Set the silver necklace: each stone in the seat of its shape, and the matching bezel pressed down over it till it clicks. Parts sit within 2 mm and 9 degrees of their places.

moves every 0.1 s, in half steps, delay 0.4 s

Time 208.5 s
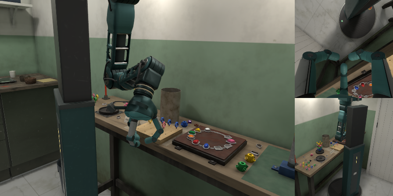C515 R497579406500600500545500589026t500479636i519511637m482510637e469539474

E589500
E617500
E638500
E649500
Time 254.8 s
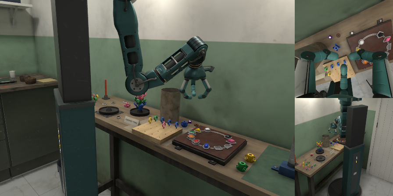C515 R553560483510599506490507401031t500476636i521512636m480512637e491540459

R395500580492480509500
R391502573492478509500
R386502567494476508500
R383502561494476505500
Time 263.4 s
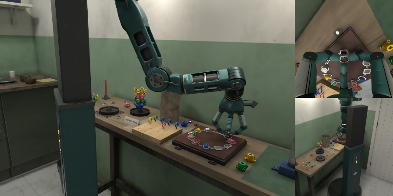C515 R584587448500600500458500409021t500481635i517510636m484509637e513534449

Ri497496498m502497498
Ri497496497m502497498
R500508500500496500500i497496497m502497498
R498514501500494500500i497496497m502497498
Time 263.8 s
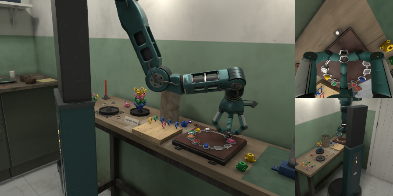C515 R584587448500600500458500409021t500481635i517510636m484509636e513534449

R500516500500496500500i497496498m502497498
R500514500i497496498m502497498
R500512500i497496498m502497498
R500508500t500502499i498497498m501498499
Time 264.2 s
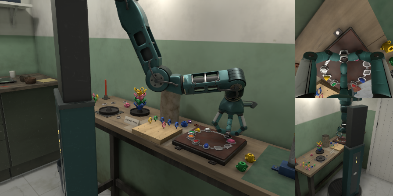C515 R584589448500600500460500409021t500481635i517510636m484509636e513534449

R500504500t500501500i499499500m500499500
Rt500499500i501500500m499500500
Rt500498500i501501500m499501500
Rt500497500i502501500m498501500
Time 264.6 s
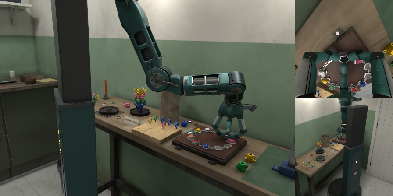C515 R584592448500600500461500408021t500481635i517510636m484509636e513534449

Rt500497500i503502500m497502500
Ri502501500m497502500
hold
Rt500499500
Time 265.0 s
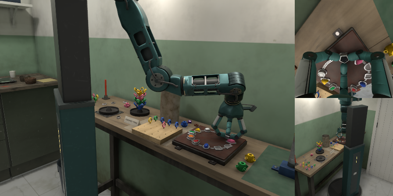C515 R584592448500600500461500408023t500480636i518510636m483510636e514534449

Rt500499501
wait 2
R500490500
R498482501t500503500i498499500m502499500
R497486500t500505500i496498500m504498500
Rt500505500
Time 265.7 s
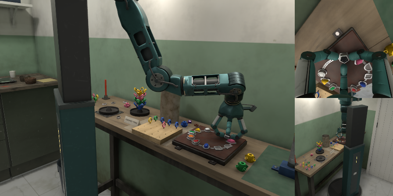C515 R584592448500600500461500408030t500477636i520511636m480512636e514534449

Rt500504500i496498500m504498500
Rt500499500i499500500m501500500
Rt500500499i498499499m502499499
Rt500501500i498499500m502499500
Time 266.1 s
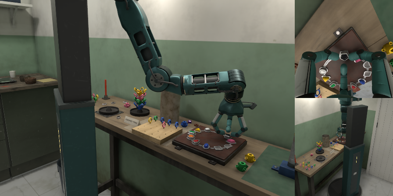C515 R584589448500600500461500408026t500479636i518511636m481511636e513534449

Rt500501499i499499499m502499499
Rt500501500i499499500
Rt500502501i499500501m501500501
Rt500501500i499499500m501499500
R500506500
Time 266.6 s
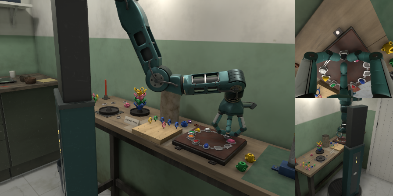C515 R584589448500600500461500408017t500482636i514508636m486508636e513534449

R500512500t500501500i500500501m500500501
R500520500i500500501m500500501
R500524500
R497530500
R497536500
Rt500499501i499500500m501500500
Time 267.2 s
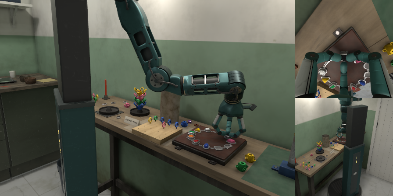C515 R584591448500600500461500408014t500484636i513508636m487508636e513534449

hold
hold
hold
R498508501i499500503m500500503
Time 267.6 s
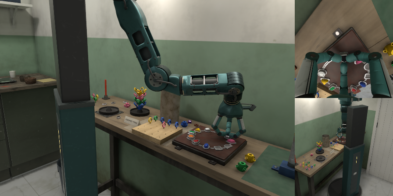C515 R584591448502600500461500408014t500485634i513508634m487508634e514534449

R498488501501498504500t500498503i501501503m499501503
R498474501500496503500t500495502i504502502m496502502
R491462502500494500500t500494501i506503501m494503501
R462458511499486498500t500495501m495503501
R436458521496478495500
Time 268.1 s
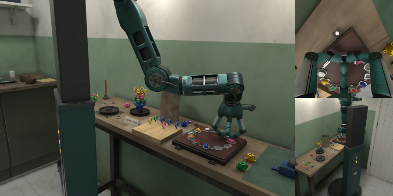C515 R584591448501600499460500408013t500485634i513508634m487507634e513534449

R408468531493474492500
R388480538492474494500
R379488543489474494500
R378490545488474492500
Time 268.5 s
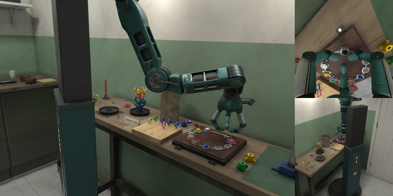C515 R581585449501600499466500406025t500479636i518510636m482510636e511535450

R379488549486472496500
R384486555484472500500
R390486563484472506500
R396486569484470509500
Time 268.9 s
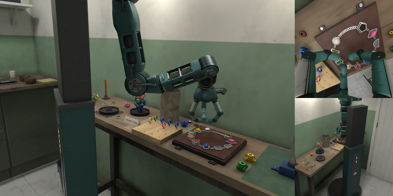C515 R559579457508600494485495401027t500478636i519511636m481511636e490540456

R404486575486470512500
R408486580488470513500
R406490581493468514500
R403494581500464516500
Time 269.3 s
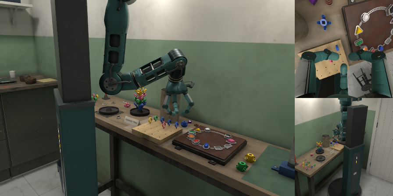C515 R533576469511598484506483402027t500478636i519511636m481511636e466540457

R397500573506456516500
R388506563512450516500
R384520552516448515500
R389536548520448514500
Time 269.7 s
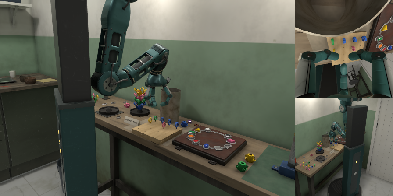C515 R512573485508597477531475408027t500478636i519511636m481511636e464539446

R400554546520452514500
R414568548519458513500
R437564544513468510500
R459552532508480506500
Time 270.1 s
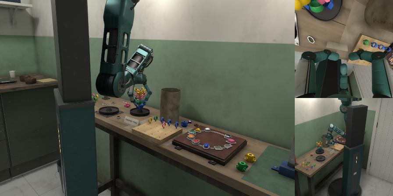C515 R488574499506599485563485424027t500478636i519511636m481511636e471538437

R479534521504490505500
R489516512501494502500
R495506504
hold
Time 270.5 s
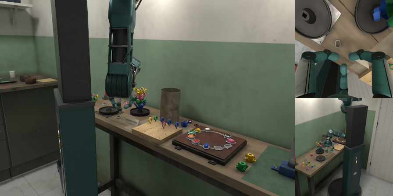C515 R470587508502600498585498447027t500478636i519511636m481511636e478538435

hold
hold
hold
R501514502500498500500
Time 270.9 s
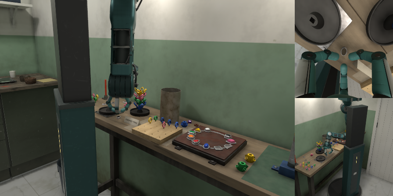C515 R466592511501600500588499452027t500478636i519511636m481511636e479538437

R503526503500494500500
R501530502
R500528500
R500520500
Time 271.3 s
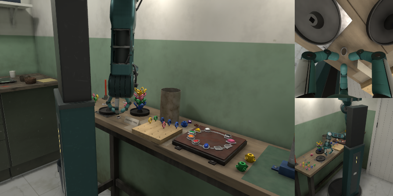C515 R467592511500600500588500452027t500478636i519511636m481511636e479538437

R500510500
R500504500
hold
hold
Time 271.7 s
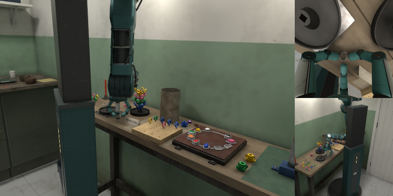C515 R467598511500600500589500454027t500478636i519511636m481511636e479539438

R500500500t500504500i498499500m502499500
Rt500506500i496498500m504498500
hold
Rt500504500i496498500m504498500
Rt500499499i500500499m504498500
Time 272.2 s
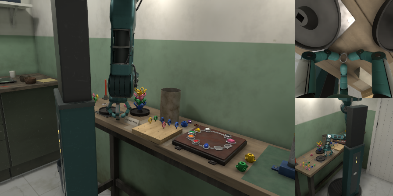C515 R467599511500600500589500454027t500478636i519511636m481511636e479539438

Ri500500499m504498500
Rt500501499i498499499m501500500
Rt500504498i495497498m502499498
hold
hold
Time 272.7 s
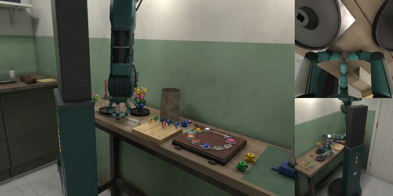C515 R467599511500600500589500454020t500481637i517510637m486508637e479539438

R500490500
R500478500500496500500
R500466500503480500500m501499499
R500462497504460499500t500504498
R502466490510438494500
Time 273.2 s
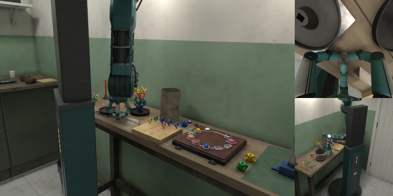C515 R467599512500600500589500454019t500481637i517510637m487507636e479539438

R504470486518422490500
R508478482523416483500i495496496
R513486478527418479500i495495496
R519490476527418477500t500505498i494495496m502499499
